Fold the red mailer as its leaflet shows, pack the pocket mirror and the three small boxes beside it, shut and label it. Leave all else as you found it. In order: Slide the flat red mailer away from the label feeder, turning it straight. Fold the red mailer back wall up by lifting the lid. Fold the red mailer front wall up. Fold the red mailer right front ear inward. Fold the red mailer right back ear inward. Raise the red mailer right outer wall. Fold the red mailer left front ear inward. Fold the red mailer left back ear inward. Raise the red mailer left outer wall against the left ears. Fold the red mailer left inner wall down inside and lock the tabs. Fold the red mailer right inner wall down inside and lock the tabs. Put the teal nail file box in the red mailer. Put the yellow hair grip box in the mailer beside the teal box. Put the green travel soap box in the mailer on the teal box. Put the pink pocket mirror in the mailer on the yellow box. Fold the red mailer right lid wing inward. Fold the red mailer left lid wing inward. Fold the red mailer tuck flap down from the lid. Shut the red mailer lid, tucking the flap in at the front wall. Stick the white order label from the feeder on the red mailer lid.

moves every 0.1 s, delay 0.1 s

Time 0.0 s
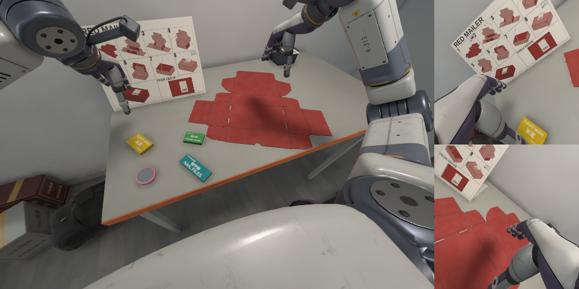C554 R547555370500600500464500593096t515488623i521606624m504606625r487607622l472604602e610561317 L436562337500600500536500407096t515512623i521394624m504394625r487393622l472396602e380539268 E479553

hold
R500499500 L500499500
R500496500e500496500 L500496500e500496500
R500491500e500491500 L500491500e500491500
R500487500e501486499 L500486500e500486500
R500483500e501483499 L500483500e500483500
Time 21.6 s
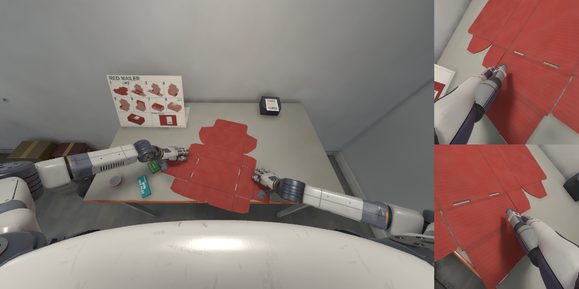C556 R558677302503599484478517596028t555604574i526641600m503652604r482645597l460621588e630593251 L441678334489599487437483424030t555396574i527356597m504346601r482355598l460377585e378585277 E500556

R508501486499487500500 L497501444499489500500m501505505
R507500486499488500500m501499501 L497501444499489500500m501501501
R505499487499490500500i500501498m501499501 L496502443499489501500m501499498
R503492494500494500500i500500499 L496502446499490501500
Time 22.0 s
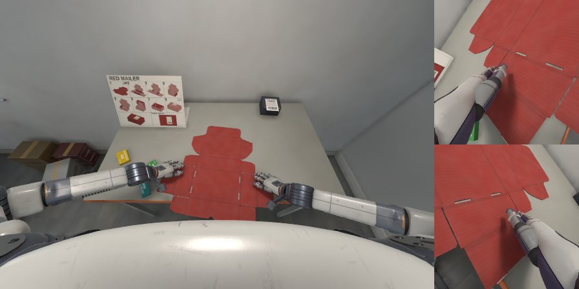C556 R561677296507598484461517590029t555604574i527644597m504653603r482645597l460621588e633587249 L440677311492599486450484415029t555396574i527356597m505349605r482355598l460377585e370585261 E500556

R499484500i500499500 L497501453499492500500m501499497
R487480501501499501500m500501499 L497496471499495500500m500499497
R473482498503498502500 L498489490m500498496
R459486493505497502500e489521506 L495485510499503501500m500497495
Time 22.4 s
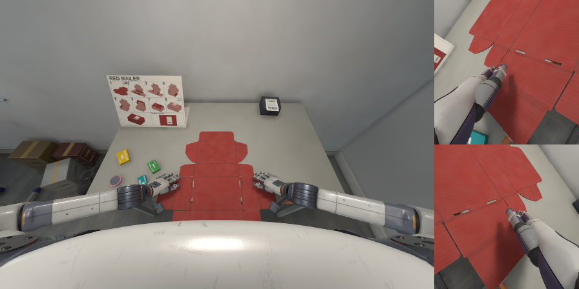C556 R560672296507599485457516589029t555604574i527643597m504652603r482645597l460621588e635584249 L439677295493599485458484411029t555396574i527357597m505349606r482355598l460377585e367583251 E500556

R451490489506497503500m500501499e483530506 L491486522500507500500m499497496
R447493486506496504500 L484493534500513499500
R450496482506496504500 L479500542500517499500
R458504472506496504500 L476503547501519499500e502489523
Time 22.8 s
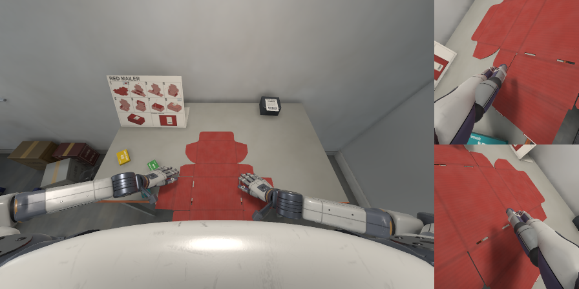C556 R541668292503600493453508588029t555604574i527643597m504654602r482645597l460621588e629595251 L436672302492599485450483415028t555396574i527357597m504349606r482355598l460377585e366578253 E500556

R468512462506497504500 L477504547502519499500
R475518456506497504500 L477503546502519499500
R477519455507496504500e487518471 L479503544501519499500
R477519455507496503500e486516472 L479504544502518498500
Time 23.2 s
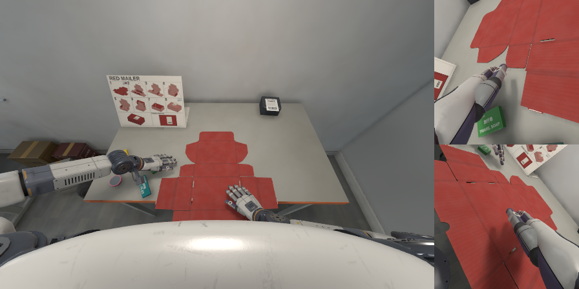C556 R526672276497600502448496585029t555604574i527643597m504654602r482645597l460621588e621606243 L425673324489599490427485433028t555396574i527357597m504350606r482355598l460377585e367574263 E500556

R476520454506496503500e484515470 L481506544502518497500
R476519455506497504500e483514469 L492511541505515493500
R478518457506497504500e484512472 L506517535507512488500
R485512471504497503500 L514522530508509485500
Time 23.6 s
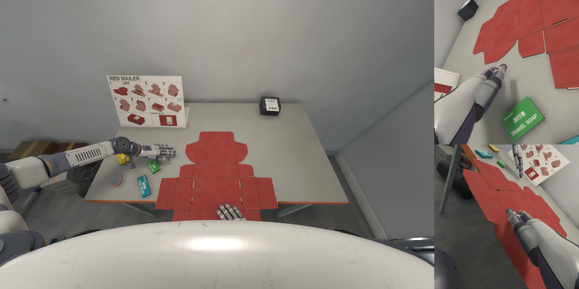C556 R516680258492599511444486582029t555604574i527643597m504654602r482645597l460621588e615612230 L420677341495600496413494451028t555396574i527357597m504350606r482355598l460377585e372578272 E500556

R493506486502498501500 L517522530508507484500
R499503497 L516522528508506485500
R500501500 L513519525507505487500
L508513515505504492500
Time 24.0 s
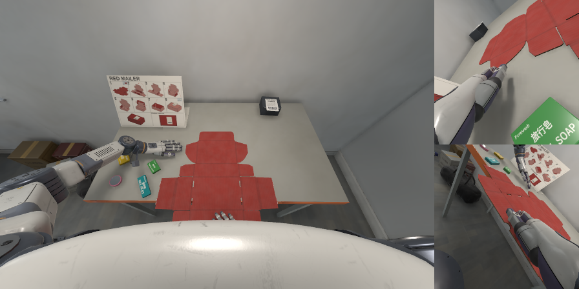C556 R513683252490599514443483580029t555604574i527643597m504654602r482645597l460621588e612615225 L427685353517598506410518460028t555396574i527357597m504350606r482355598l460377585e384595277 E500556

L504505506
L500501501501500500500
Lm500497496
hold
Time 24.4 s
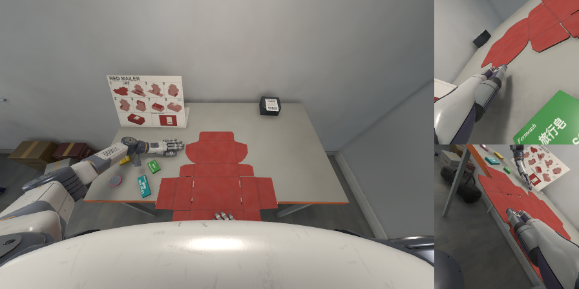C556 R513683253490599514443483580029t555604574i527643597m504654602r482645597l460621588e612615226 L429687356522597509410524463029t555396574i527357597m504349606r482355598l460377585e391601280 E500556

hold
Lm500497495
L499500500m500497495
Lm500497495
L499500500m500500499
hold
Lm500501500
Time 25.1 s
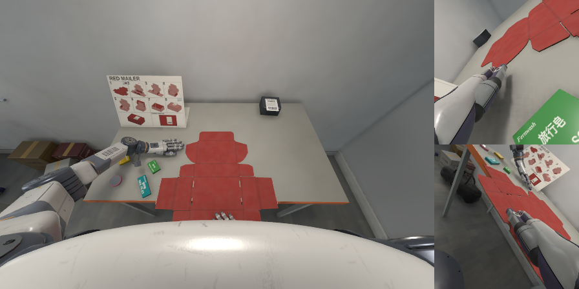C556 R513683253490599514443483580029t555604574i527643597m504654602r482645597l460621588e612615226 L429687356522597509410524463028t555396574i527357597m504350606r482355598l460377585e391601280 E500556

Lm500497496
R500502500
R500508500 L500501499m500496495
R500512500 L501500499m500496495
R500512501 L501500499m500496494
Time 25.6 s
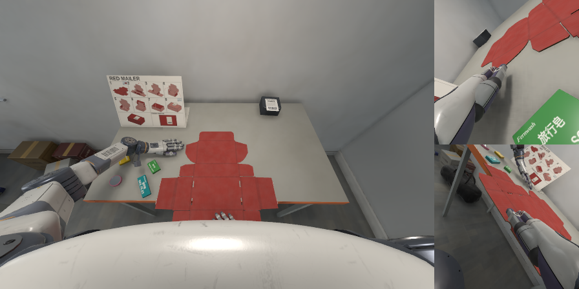C556 R513685253490599514443483580029t555604574i527643597m504654602r482645597l460621588e612615226 L429688356522597509410524463029t555396574i527357597m504349605r482355598l460377585e391601280 E500556

R500511502 Lm500496494
R500511503
R500510502m500499501 L503500500
R500508502 L512500500m500498497
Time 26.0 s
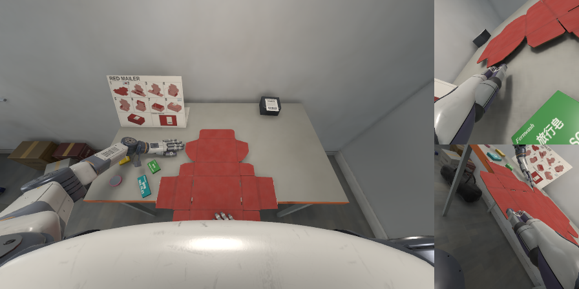C556 R513689253490598514443482580030t555604574i527643597m505655600r482645597l460621588e610616226 L429688356522597509410524463029t555396574i527357597m504348604r482355598l460377585e391601279 E500556

L522500500m500497497
R500502501m499498502 L530500500m500498497
Rm499498502 L533500500m500497497e504501504
Rm499497503 L534500500m500500499e505501506
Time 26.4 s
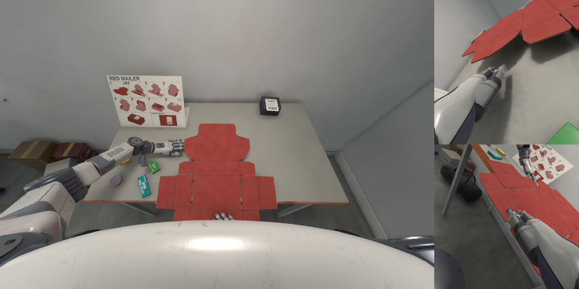C556 R513690254490598514443482580030t555604574i527643597m505654601r482645597l460621588e610616226 L438687356522597509410524463030t555396574i527357597m504346602r482355598l460377585e391601280 E500556

R501499500r500500501 L533500501m500501501e506501506
R501495499 L530500500m500501501e507502505
R500491500m499498503 L522500500e505502504
R497486505500501501500m499498503r500501499 L512499500e503501502
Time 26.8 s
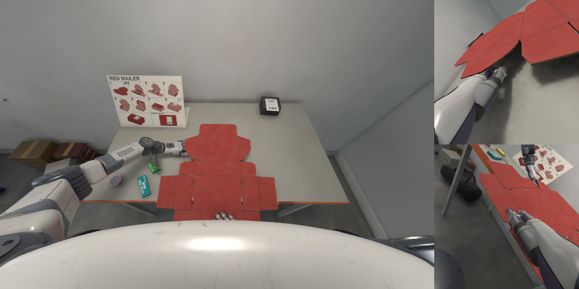C556 R513689253490598514443482580029t555604574i527643597m504652603r482645597l460621588e610616226 L451688356522597509410524463030t555396574i527357597m504347602r482355598l460377585e394602282 E500556

R494485515502501502500m500501500r500502498 L504500500e501500501
R490488531505503503500m500501498
R487495544506504504500l500502497e490511515
R486500550507505504500m500502497e486513518
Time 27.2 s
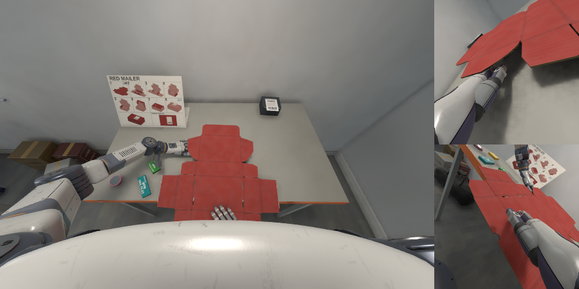C556 R511684260488598517445479580029t555604574i527643597m504653603r482646597l460621587e610617227 L453688356522597509410524463030t555396574i527357597m504347602r482355598l460377585e394602283 E500556

R487504547507504504500m500503497e485512517
R490508533505503503500
R494512520503502502500
R498514509m500502498
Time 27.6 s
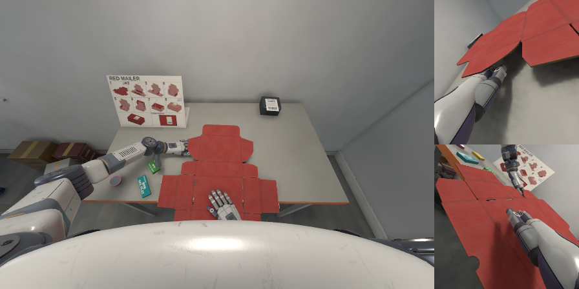C556 R505686279484595527451469581029t555604574i527643597m504654602r482646597l461621588e604621233 L453688356522597509410524463030t555396574i527357597m504347602r482355598l460377585e395602282 E500556

R500515503m500501499
R500514500m500499501r500499500
R500512500
Ri500499501m501498502l499501498
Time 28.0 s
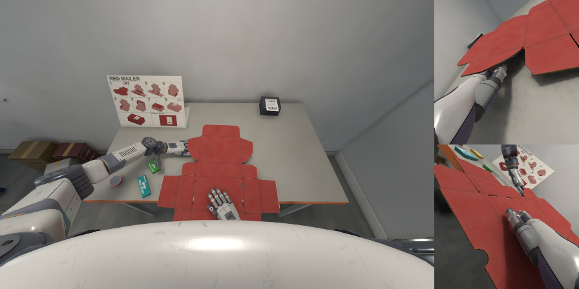C556 R504691281483594529452466581031t555604574i527644596m504656599r482647596l461621587e601623234 L453688356522597509410524463030t555396574i527357597m504347602r482355598l460377585e394602283 E500556

R501506499
Ri500499502m501497503l499502497
Rm501496505r500498502
Rm501495505r500499500 L501499500500500499500
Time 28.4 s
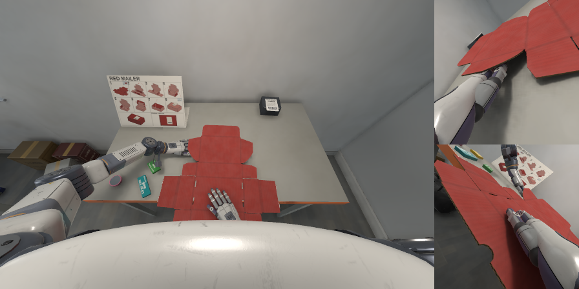C556 R505692281483594530452465580031t555604574i527645595m504656599r482646596l460622587e601623233 L453688356522597509410524463030t555396574i527357597m504347602r482355598l460377585e395602283 E500556

Ri499498502m501495506r500498501l500502496 L507493500501502496500
Ri499498503m501494506r500498500 L515486499503505492500i500500499
Rm501495505l499502496 L519478495503507491500
Rm501494506r500499499l499502495 L519473489503508492500t498499500i500499499
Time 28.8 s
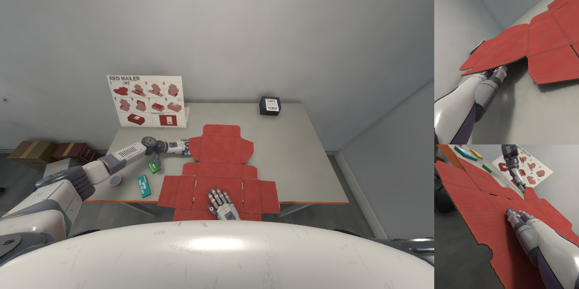C556 R505691281482594530452465581031t555604574i527645595m504656599r482647595l461622586e601623233 L457684356529595511411531467029t555396574i526357597m504347602r482355598l460377585e395603282 E500556

Ri500499502m501492508r500496502l499503495 L515470483502508495500t499499500
Rm501491510r500497503l499503494 L512471477500507499500t502499499
Ri500498503m501490512r501496505l499503494 L510476472499507503500t502499499e477478496
Ri500497503m501489513l499503494 L512482467498507506500t507501498
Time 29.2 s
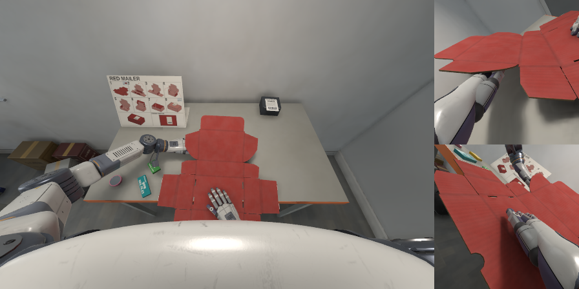C556 R504691281482593532452463580032t555604574i526645595m504657596r482647592l460624584e601623233 L462674350535593510410536476028t550395575i527356596m504347602r482355598l460377585e390600279 E500556

Rr501495506l499502496 L512495464498508508500t504500498
Ri501498502r501495506l500500499 L511507464498508508500t505501498
Ri500497503m501491510r500496505 L506516469499507507500t506501499
Rm501491510r500502499l500500499 L503518474499506506500t507502499
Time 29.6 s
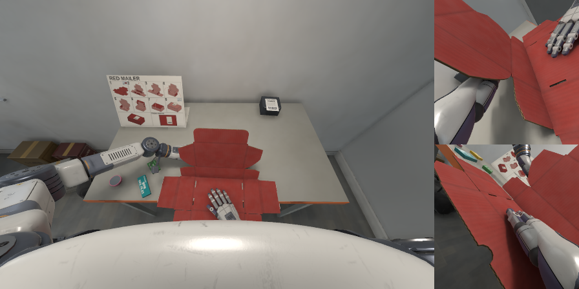C556 R504691281482593531452464580030t555604574i527644596m505654600r483645596l460625583e601623233 L466671336527596504405527485028t550394574i527356596m504347602r482355598l460377585e384593278 E500556

Rr500498503 L501518476499506504500t510504500e500500499
Rr500500501l500501499 L500515476499506501500t508503500
Rm500491509r500498502 L500514476t510504501
Rr500498503 L499515475499503499500t509504501
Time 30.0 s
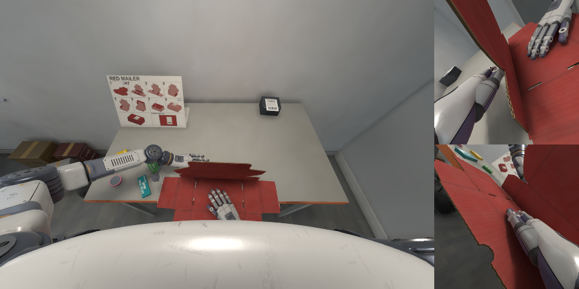C556 R504691281482593530452465580030t555604574i527643597m505654601r483645597l460623585e601623233 L467677325522597500403522492028t554395573i527356596m504347602r482355598l460377585e383593278 E500556

Rl500501498 L499515479
L498514485499501499500t507504501
Rm499491509r499499501 L498510491t506503501
Rl500501498
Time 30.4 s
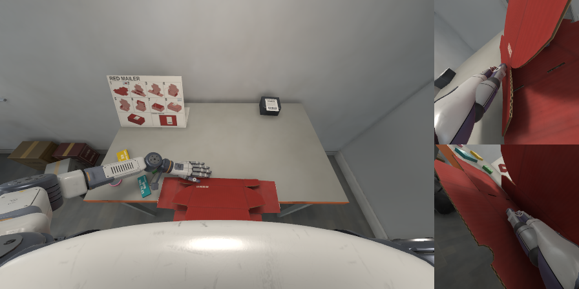C556 R504691281482593531452464580029t555604574i527643597m505653602r483645598l460623586e601623233 L467682318524597498403524493029t555395573i527356596m504347602r482355598l460377585e383596274 E500556

Ri499498502m499492509l500501498 L499501500501501502500t506504502
L498496504502501504500t508505502
Rl499502497 L497489514503500506500t508505502
Ri499498503m499492508 L495483526504500506500e499483517
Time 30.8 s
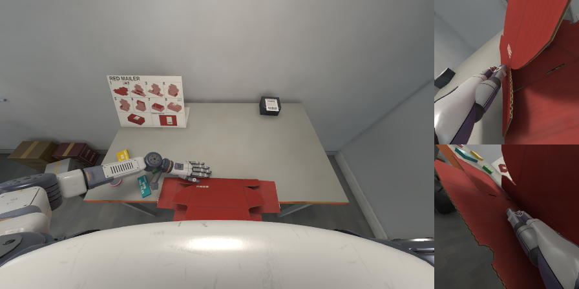C556 R504691281482593531452464580029t555604574i527643597m504654602r482645597l461622587e601623233 L467681318523597498403523493030t555396574i527356596m504347602r482355598l460377585e383596274 E500556

Rm499491509 L492487537t503501501e504489518
L488496543
Rr500499502 L483506543500500498500
Ri499498502 L476510542500500497500t498499499
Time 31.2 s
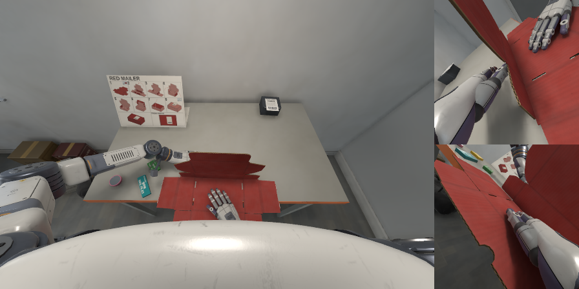C556 R504691281482593531452464580029t555604574i527643597m504653602r482645597l460622587e601623233 L463676333518598501402518494032t561399575i527356596m504347602r482355598l460377585e384592281 E500556

R502501500 L463510529500500497500t496498499
R502496498r501498502 L452505515501501498500t496498499
R506487488496502498500m500492508r501498502 L444503505t497498500e490495491
R510479474495502497500i500501499r500501499 L443501501501501499500e490494493
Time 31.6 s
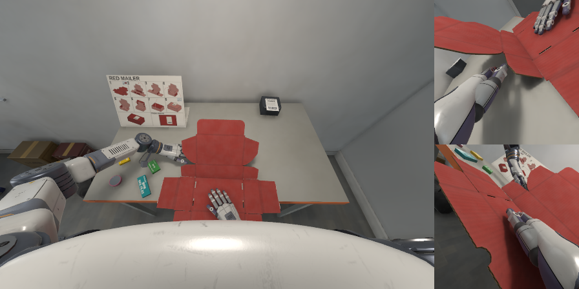C556 R504690280482594530452465580028t555604574i526642599m505652604r482644599l460622587e602623233 L450679343522598501403522494031t558397574i527356596m504347602r482355598l460377585e388596281 E500556

R514481460496498498500i501502498m500495504r500502498e520485487 L449501496500501498500e491495492
R515489452498492500500m500505495e523481487 L455502488500501498500
R515499448500487501500m500508492r500501498e524479488 L472503473500502498500
R515504445502484501500m500508492e522479490 L486505456500504497500
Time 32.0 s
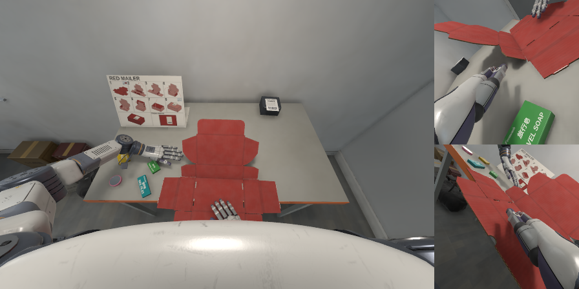C556 R510683264483595525447469579027t555604574i527643597m504648608r483645598l460622587e609617228 L427680340525597502403525496030t556396575i527356596m504347602r482355598l460377585e384594277 E500556

R515506444502483501500r500500499 L496506444500505497500
R514507444502483501500 L499505443500505497500
R510511453501487501500r500500501 L510506450502504496500
R506516463500492501500 L523508459504503496500
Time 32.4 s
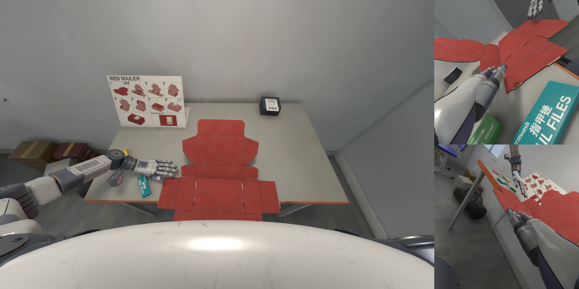C556 R516686241476594523431466564029t555604574i527644597m504653602r482645597l460622587e617610225 L426682319529596500404529503030t556396575i527356596m504347602r482355598l460377585e375591265 E500556

R502513478 L537508469505502497500e496502486
L547507479505501498500e502507495
R500501499 L553505488e507511503
L556504494e512514509
